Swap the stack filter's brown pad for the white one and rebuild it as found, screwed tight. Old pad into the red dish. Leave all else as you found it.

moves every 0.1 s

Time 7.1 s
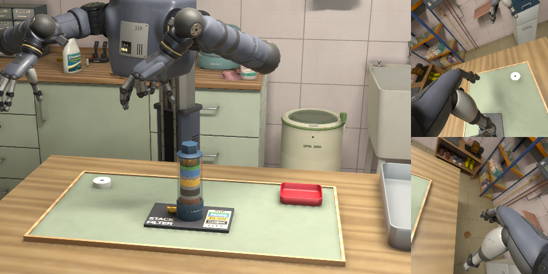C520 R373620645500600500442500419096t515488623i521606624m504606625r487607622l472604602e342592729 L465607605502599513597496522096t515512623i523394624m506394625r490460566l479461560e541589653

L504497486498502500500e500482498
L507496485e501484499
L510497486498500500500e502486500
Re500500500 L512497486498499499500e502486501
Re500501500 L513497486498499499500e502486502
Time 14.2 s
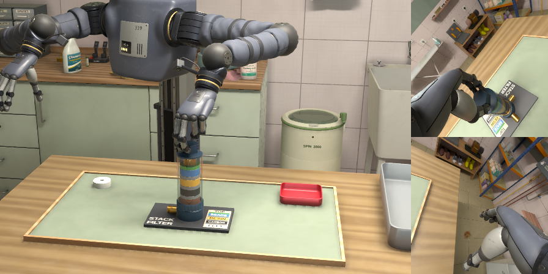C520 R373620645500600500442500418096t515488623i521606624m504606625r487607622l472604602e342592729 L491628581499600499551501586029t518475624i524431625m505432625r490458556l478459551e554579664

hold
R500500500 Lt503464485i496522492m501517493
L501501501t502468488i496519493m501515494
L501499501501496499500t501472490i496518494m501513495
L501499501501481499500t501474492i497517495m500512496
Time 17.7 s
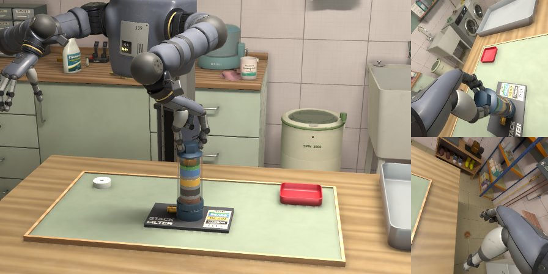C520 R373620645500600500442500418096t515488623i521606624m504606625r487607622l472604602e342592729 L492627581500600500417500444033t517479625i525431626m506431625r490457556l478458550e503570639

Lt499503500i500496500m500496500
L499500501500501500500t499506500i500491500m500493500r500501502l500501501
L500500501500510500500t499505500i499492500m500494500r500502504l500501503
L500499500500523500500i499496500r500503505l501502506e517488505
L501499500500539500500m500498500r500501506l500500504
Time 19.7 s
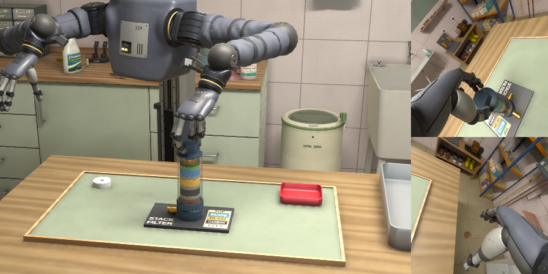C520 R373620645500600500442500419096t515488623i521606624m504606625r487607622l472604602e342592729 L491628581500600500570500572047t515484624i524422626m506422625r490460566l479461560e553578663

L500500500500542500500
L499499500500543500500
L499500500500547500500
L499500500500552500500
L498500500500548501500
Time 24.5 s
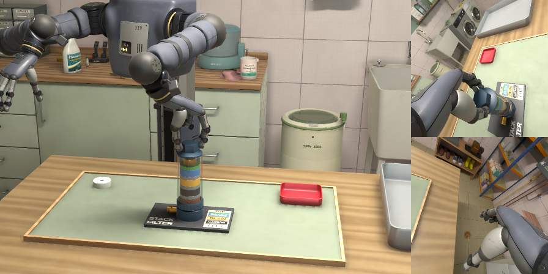C520 R373620645500600500442500419096t515488623i521606624m504606625r487607622l472604602e342592729 L491627581500600500413500451041t514481624i524425625m506424625r490457556l478459551e504569639

L501499501500542500500r500501504l500501504
L501499501500551501500t501501500r500502506l501502504e542487512
L500499501500555501500l500501504
L499500501500555500500r500499503l501501504
L499501501500555500500r500500502
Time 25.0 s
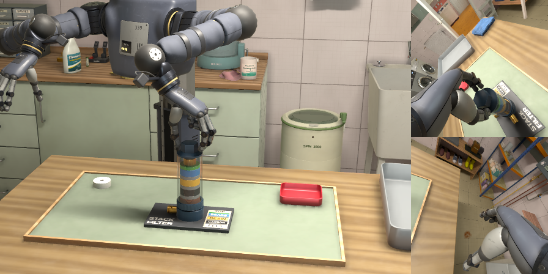C520 R373620645500600500442500418096t515488623i521606624m504606625r487607622l472604602e342592729 L491627581500600500408500539047t515484624i524423625m506422626r490459564l478461558e526565646

L500500500500556500500r500500502
L500500500500556500500
L500500501500555500500
L500500501500554501500
L500500500500552501500
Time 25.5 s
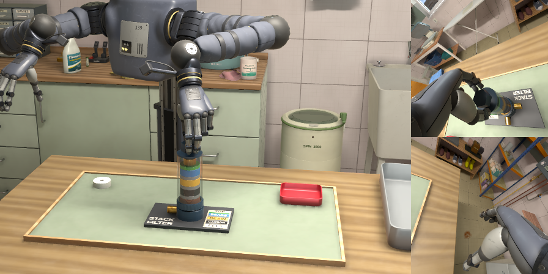C520 R373620645500600500442500418096t515488623i521606624m504606625r487607622l472604602e342592729 L491627581500600500486500599047t515484624i524423625m506422626r490459565l479461559e549574659

L501500500500548501500
L501500500500543501500
L500500500500541501500
L500500500500541500500
L501500499500540500500
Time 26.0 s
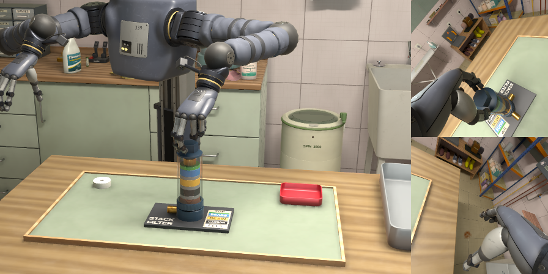C520 R373620645500600500442500419096t515488623i521606624m504606625r487607622l472604602e342592729 L491627581500600500563500578047t515484624i524423625m506422626r490459566l479461559e554578664

L500500499500541500500
L500499500500543500500
L499499500500545500500e474498477
L499500500500549500500
L499501500500553500500
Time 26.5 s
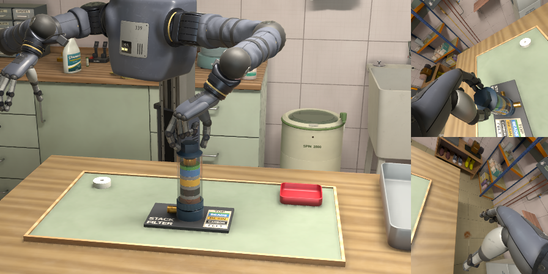C520 R373620645500600500442500419096t515488623i521606624m504606625r487607622l472604602e342592729 L492627581501600500600499508047t515484624i524423625m506422626r490459566l479461559e542576653

L499499500500548501500
L498500501500540500500t500497500i500503500m500503500
L499500501500525499500t500495500i500505500m500505500
L500499501500511499500t500495500i500505500m500505500
L502499501t500495500i500505500m500505500
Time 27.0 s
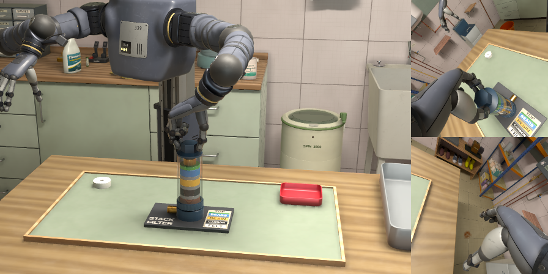C520 R373620645500600500442500419096t515488623i521606624m504606625r487607622l472604602e342592729 L491627581499600500587500451039t515480624i524427625m506427625r490459566l479461559e521577642

Lt500496500i500505500m500505500
Lt500496500i500505500m500505500
L500500500500498500500t500499500i499500500m500501500
L500500500500487500500t500493498i499503499m500504498
L501500500500474500500t501485496i499507498m500507497r500500497l500499498
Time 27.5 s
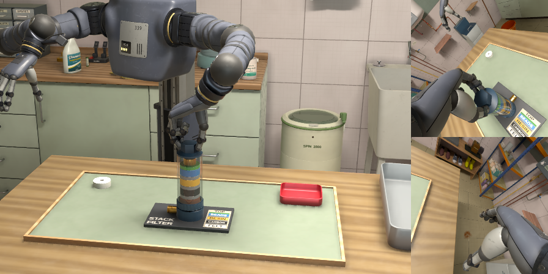C520 R373620645500600500442500419096t515488623i521606624m504606625r487607622l472604602e342592729 L491627581500600500590500457033t515478625i523430625m507430626r490459566l479461559e524577644

L502500500500460500500t502478494i499511497m499511496l501500497e550498525
L501500500500450500500r500500497l501500497
L501500500499449500500r500500497l501499498
L501499500499452500500t503480495l501500498
L500500500500454501500r500500497l500500498
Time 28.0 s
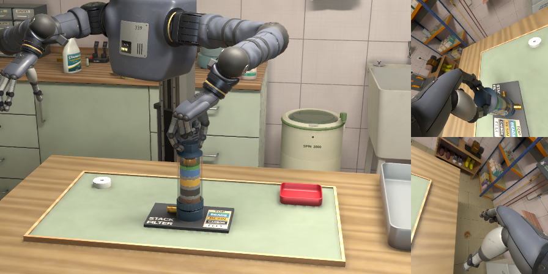C520 R373620645500600500442500419096t515488623i521606624m504606625r487607622l472604602e342592729 L491627581501600500593499537031t514476624i523431625m506430625r490459561l479460555e548578658

L500500500500456501500
L500499501499458500500r500499497l500500498
L500500500500458500500
L500500500500458500500
L500500501500458500500r499499498l500499499
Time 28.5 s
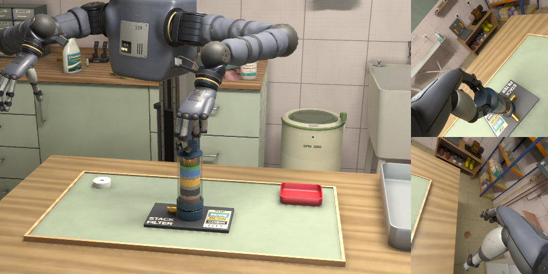C520 R373620645500600500442500419096t515488623i521606624m504606625r487607622l472604602e342592729 L491627581500600500539500592031t515476624i523431625m506430625r490459558l479461553e554579664

Re500500499 L500500500500455500500e489492489
L500500500500451500500
L500499500500447500500r500499499l500499499
L500500500500444500500
L500500500501443499500
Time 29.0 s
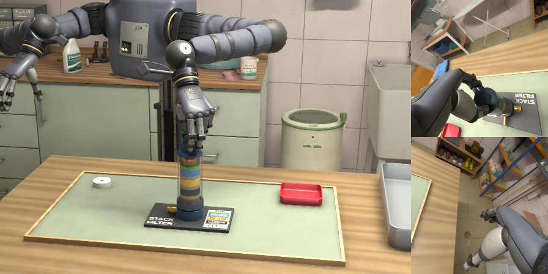C520 R373620645500600500442500419096t515488623i521606624m504606625r487607622l472604602e342592729 L491627581499600499451500587031t515476624i523431625m506430625r490457556l478459551e543575654

L500500500501443499500e452488471
L500500500501444500500
L500499500500444500500
L500500500501443500500e451499481
L500500500501443500500e449495484
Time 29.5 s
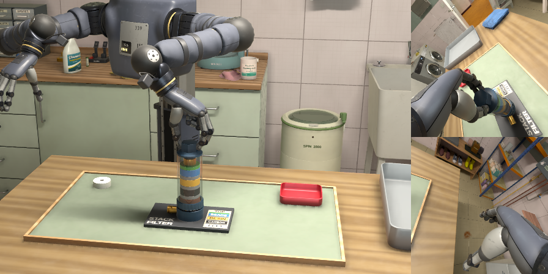C520 R373620645500600500442500419096t515488623i521606624m504606625r487607622l472604602e342592729 L491627581500600500400500502031t514476624i523431625m506430625r490457556l478459551e519572642

L500500500501450500500e454494489
L500500500500459500500e461494493
L500499500500474500500
hold
L500500500500498500500
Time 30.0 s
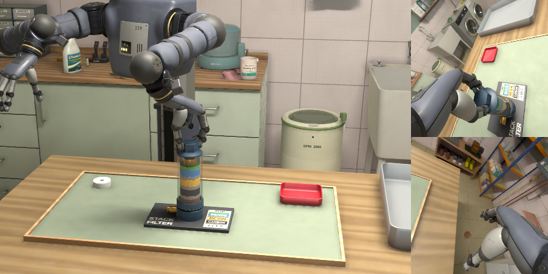C520 R373620645500600500442500419096t515488623i521606624m504606625r487607622l472604602e342592729 L491627581500600500417500444031t514476624i523431625m506430625r490457556l478459551e502570639

hold
Lt503481495i499509498m500510497l500499500
Lt501491498i500504499m500504499
L500500500500501500500t500501500i500499500m500499500l500501500
Lt500502500i500498500m500498500l500501500
Lt500503500i500497500m500497500
Lt500504500i500497500m500496500
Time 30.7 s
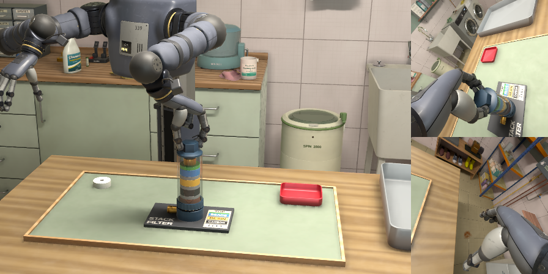C520 R373620645500600500442500419096t515488623i521606624m504606625r487607622l472604602e342592729 L491627581500600500417500444036t514479624i523429625m506428625r490457556l477459551e503570639

Lt500506500i500495500m500495500r500501502l501501502
L500499500500509500500i500495500m500496500r500502506l501501505
L500499500500522500500t501503500r500501505l501501505
L500499500500537500500r500501503e527485507
L501500501500549500500r500500502
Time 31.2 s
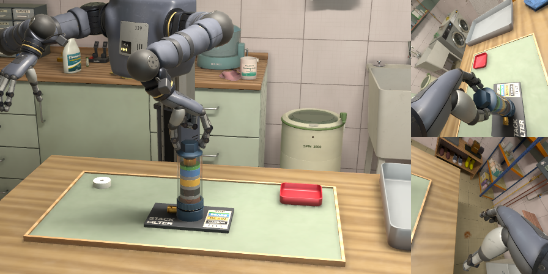C520 R373620645500600500442500419096t515488623i521606624m504606625r487607622l472604602e342592729 L491627581500600500404500472047t515484624i523423625m506422625r490459561l478461556e509566640

L501500501500554500500r500500502l500500502
L500500501500555500500r500500502
L499500501500556500500r500500502
L499500501500556500500r500500502l501500502
L499500501500556501500r500500502e548520525
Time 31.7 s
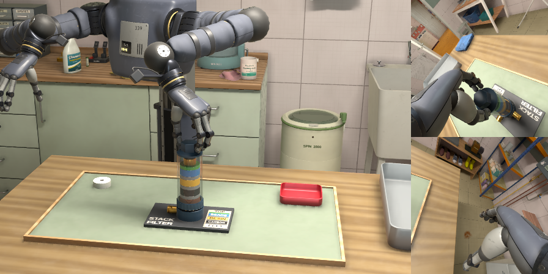C520 R373620645500600500442500418096t515488623i521606624m504606625r487607622l472604602e342592729 L491627581500600500427500568047t515484624i523422625m506422625r490459564l478461558e534567650

L500500501500555501500
L501500500500554500500r500501501
L501500500500552500500
L500500500500549500500
L500500500500545501500
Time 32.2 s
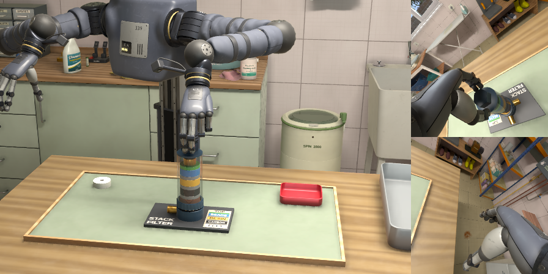C520 R373620645500600500442500419096t515488623i521606624m504606625r487607622l472604602e342592729 L491627581501600500516500599047t515484624i523422625m506422625r490460566l479461559e552577662

L500500500500542501500
L500500500500541501500
L501500500500540500500
L501500499500540500500
L500500499500542500500
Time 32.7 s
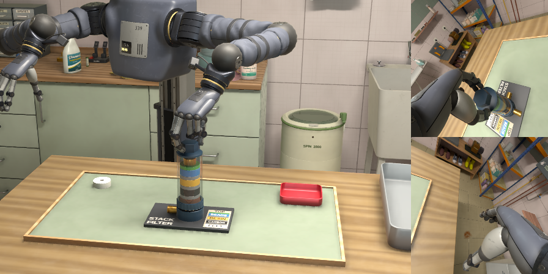C520 R373620645500600500442500419096t515488623i521606624m504606625r487607622l472604602e342592729 L491627581500600500579500561047t515484624i523422625m506422625r490460566l479461559e552578662

L499499500500544500500
L499499500500548500500
L499500500500553500500
L498500500500550500500
L498500501500542500500
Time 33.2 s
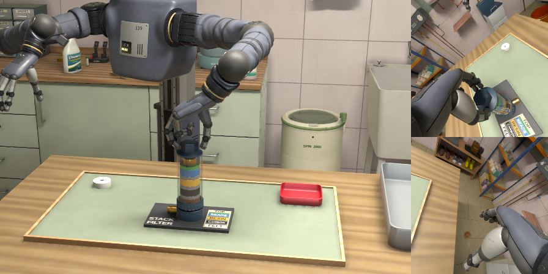C520 R373620645500600500442500419096t515488623i521606624m504606625r487607622l472604602e342592729 L491627581500600500597500478047t515484624i523422625m506422625r490460566l479461559e532576647

L499500501500529500500t500495500i500504500m500505500
L501500501500514500500
Lt500495500i500504500m500505500
Lt500496500i500504500m500505500
Lt500496500i500504500m500505500
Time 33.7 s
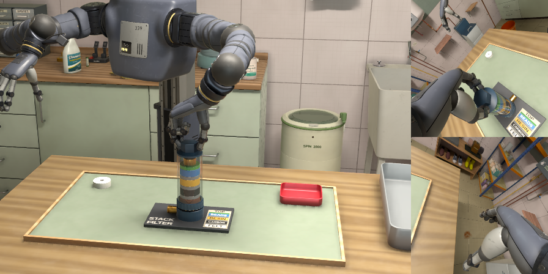C520 R373620645500600500442500418096t515488623i521606624m504606625r487607622l472604602e342592729 L491627581499600500588501453037t515479624i523427625m506428626r490460566l479461559e522576643

L499500500i500504500m500501500
L500500500500492499500t500496500i500499500
L501500500500479500500t500493499i500502500m500505499r500500499
L501500500500465500500t501485497i499506499m500509497r500500497l500500497
L501500500500453500500t503479494i499510497m499513495
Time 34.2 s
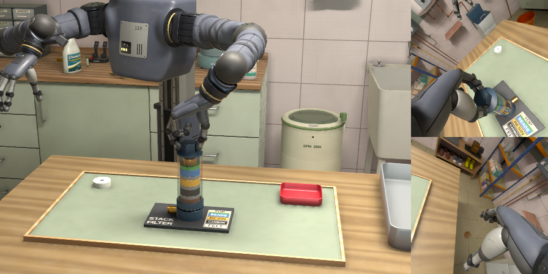C520 R373620645500600500442500418096t515488623i521606624m504606625r487607622l472604602e342592729 L491627581500600500598500480032t515476624i524430625m507429626r490460565l479461559e533576648

L501500501500449500500r500500497l501500497
L500499501499451501500t503479494i499510498m499514496r500500497l501499498
L500499501499454501500l501499498
L500499501500456500500r500500497l500500498
L500499500500457500500l500500498
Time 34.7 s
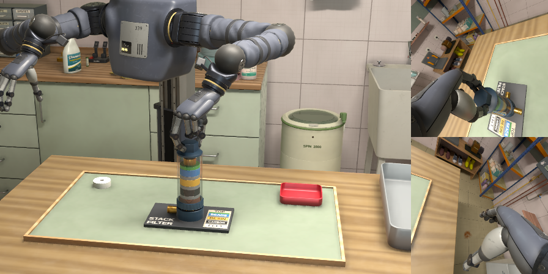C520 R373620645500600500442500419096t515488623i521606624m504606625r487607622l472604602e342592729 L491627581500600500578500562031t515476624i523431625m506429626r490460560l479460555e552579662

L500500500500458500500r500499497l500500498
L500499501499458500500
L500499501500458500500r500499498l500499498e496496497
L499500500500455500500
L499500500500452499500e481490483
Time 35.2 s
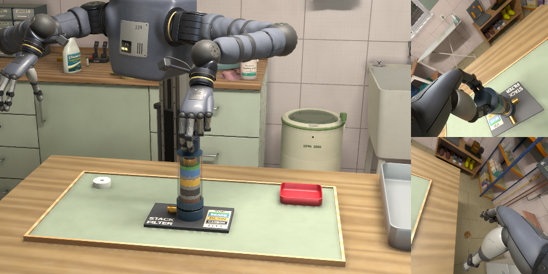C520 R373620645500600500442500418096t515488623i521606624m504606625r487607622l472604602e342591729 L491627581499600500511500599031t515476624i523431625m506430626r490459557l478459552e552578662

L499500500500449499500r499499499l500499499
L499500500501445499500
L500500500501443499500e459485471
L500499500501443499500r500498499
L500499500501443499500
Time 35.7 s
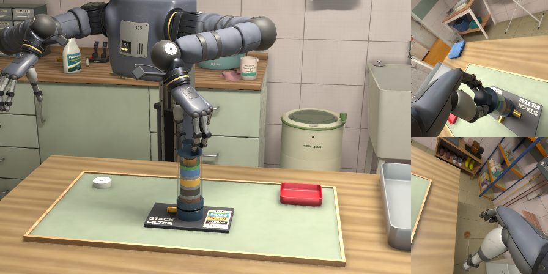C520 R373620645500600500442500419096t515488623i521606624m504606625r487607622l472604602e342592729 L491627581499600500423499564031t515476624i523431625m506430626r490458556l478458551e535572649

L499500499501443499500e450495477
L499500500501444499500
L500500500501444499500e450497484
L500500500501447500500e453496488
L500500500500456500500e459495491
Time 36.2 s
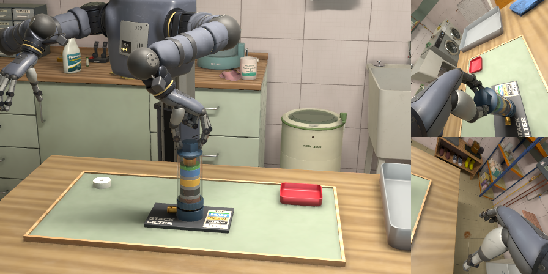C520 R373620645500600500442500419096t515488623i521606624m504606625r487607622l472604602e342592729 L491627581500600500405500468031t514476624i523431625m506430626r490457556l478458551e510570640

L500499500500470500500e470495495
L500497499500486500500
L500496499
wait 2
L500498500t503488498i500505499m500508498
L500500500t500499500i500501500m500501500
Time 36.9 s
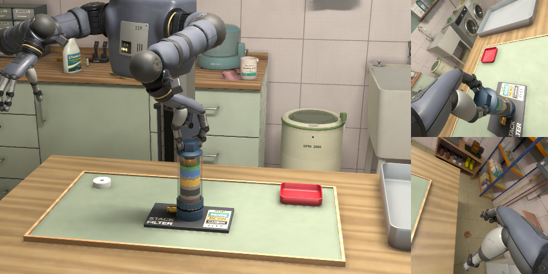C520 R373620645500600500442500419096t515488623i521606624m504606625r487607622l472604602e342592729 L491627581500600499417500444031t514476624i523431625m506430626r490457556l478458551e503569639

Lt500501500i500499500m500499500
Lt500502500i500497500m500497500
Lt500503500i500496500m500496500
L499500500501502500500t501506500i500493500m500493500r500501502l500501501
L499500500501514500500m500495499r500502504l500502504
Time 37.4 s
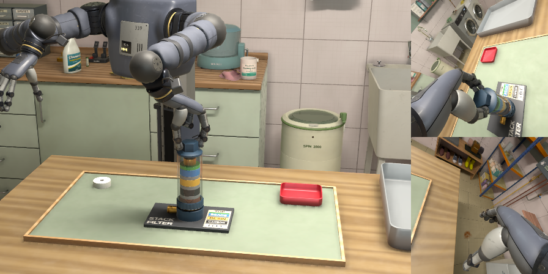C520 R373620645500600500442500419096t515488623i521606624m504606625r487607622l472604602e342592729 L491627581500600500416500445041t514481625i523426626m506424626r490457556l478458551e502569639

L500500501500529500500r500504505l501503504e522487505
L501499501500543500500r500502506l501501505
L501499501500551500500r500500504
L500499501500555500500r500499503l500500503e545490516
L500500501500556501500r500500502e549501518
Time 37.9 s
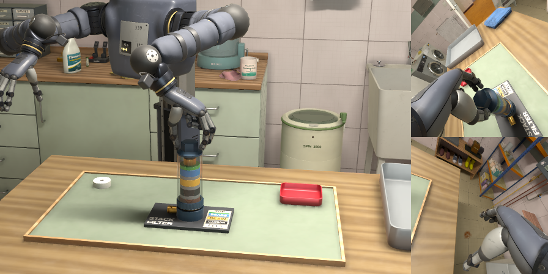C520 R373620645500600500442500418096t515488623i521606624m504606625r487607622l472604602e342592729 L491626581500600500402500520047t514484624i523423626m506422625r490459563l478460557e520563644

L499501501500556501500r500500502l500500502e552516520
L500500500500555500500r500500502
L501499500500555500500l501500501
L500499501500555500500
L500500501500554500500
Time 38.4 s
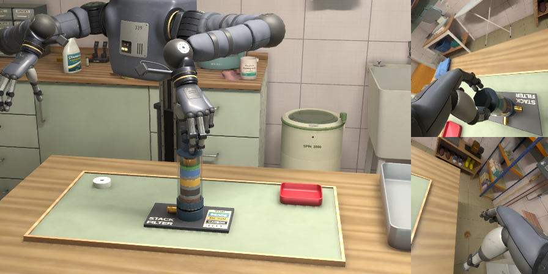C520 R373620645500600500442500418096t515488623i521606624m504606625r487607622l472604602e342592729 L491627581500600501467500595048t514484624i523423626m506422625r490459566l479461559e545572657

L500500500500552501500
L500500500500548501500
L500500500500544501500
L500501500500541501500
L501501500500540500500
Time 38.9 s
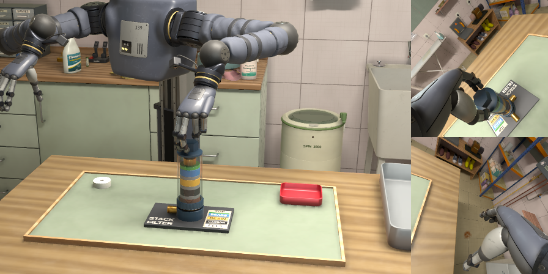C520 R373620645500600500442500419096t515488623i521606624m504606625r487607622l472604602e342592729 L491627581500600500551500586048t514484624i523423626m506422625r490459566l479461559e554578664

L501500499500540500500
L500500500500542500500
L499499500499544500500
L499499500500547500500
L499500500500551500500
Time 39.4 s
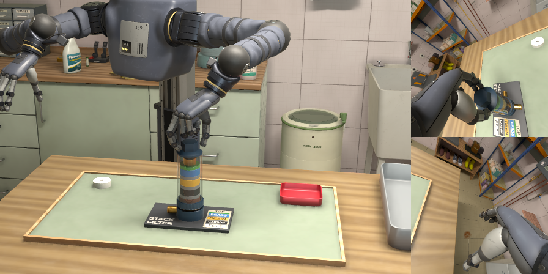C520 R373620645500600500442500419096t515488623i521606624m504606625r487607622l472604602e342592729 L492626581501600500597499524048t514485624i523423626m506422625r490459566l479461559e545576656

L499500500500553501500
L499500500500548501500
L499500500500540500500t501496500i500504500m500504500
L499500501500524499500t501495500i500505500m500505500
L500499501500510499500t500495500i500505500m500505500
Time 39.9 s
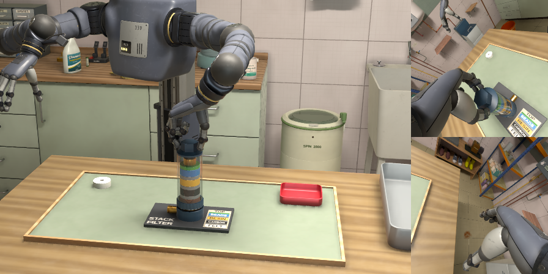C520 R373620645500600500442500419096t515488623i521606624m504606625r487607622l472604602e342592729 L491627581499600500587501450042t515482625i523426626m506425625r490459566l479461559e521576642

L502499501t500495500i500505500m500505500
Lt500496500i500505500m500505500
L501500500500499499500t500496500i500505500m500505500
L500500500500497499500t500498499i500502499m500501499
L501501500500486500500t501490498i499505499m500505498r500500498l500500499
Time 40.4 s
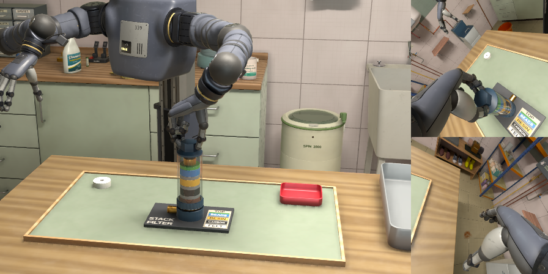C520 R373620645500600500442500419096t515488623i521606624m504606625r487607622l472604602e342592729 L491626581500600500587500450033t515478625i524430626m506429626r490459566l479461559e521576642

L501500500500472500500t502481495i499509498m500508497r500500497l500500497
L502500500500458500500t502478494i499510498m500510497e553496528
L501500500500449500500i499511497m499511496r500500497l501499497
L501500501499448501500i499512497r500500497
L500500500499450501500t503480495l501499498
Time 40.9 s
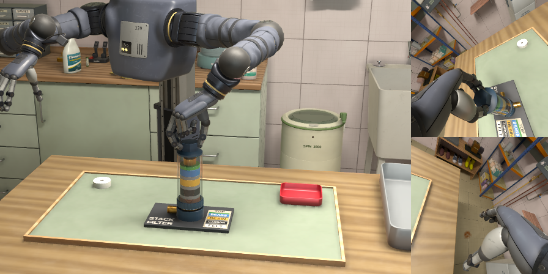C520 R373620645500600500442500419096t515488623i521606624m504606625r487607622l472604602e342592729 L491627581501600500598499522031t514476624i524431625m506429625r490460562l479460556e545576656

L500500500500453500500r500500497l500500498
L500499500500456500500
L500500500499458500500i498511497m500511497r500499497l500500498
L500500501499458500500
L500500501500458500500
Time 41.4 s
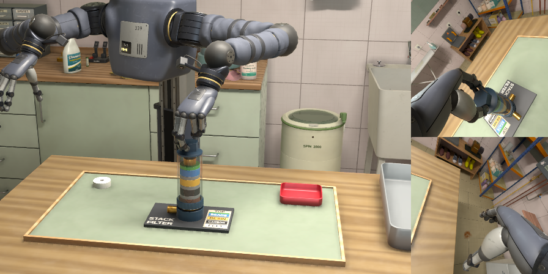C520 R373620645500600500442500419096t515488623i521606624m504606625r487607622l472604602e342592729 L491626581500600500551500586031t514476624i524431625m506430625r490459558l479460553e554579664

L500500500500457500500r500499498l500499499
L500500500500454500500e487492488
L500500500500450500500
L500500500500447500500
L500500500500445500500e463484472
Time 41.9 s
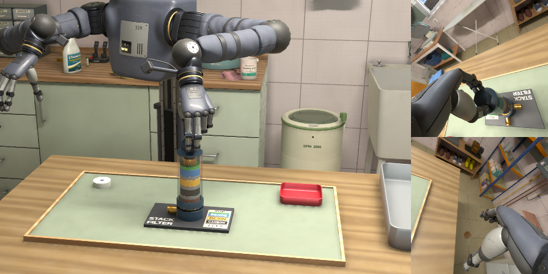C520 R373620645500600500442500419096t515488623i521606624m504606625r487607622l472604602e342592729 L491626581500600500467500594031t515476624i524431625m506430625r490458556l478459552e546575657

L500500500501443500500
L500500500501443500500
L499500500501444500500e451493475
L499500500501444499500
L499500501501443499500e450499482
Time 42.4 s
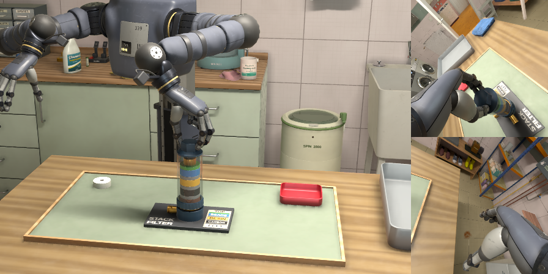C520 R373620645500600500442500419096t515488623i521606624m504606625r487607622l472604602e342592729 L491626581500600500402500519031t515476624i524431625m506430625r490458556l478459552e522570644

L499500501501444500500e452500486
L500500501500452500500e459499490
L500500500500461500500e463496494
L500498500500477500500
L500496500e491494500
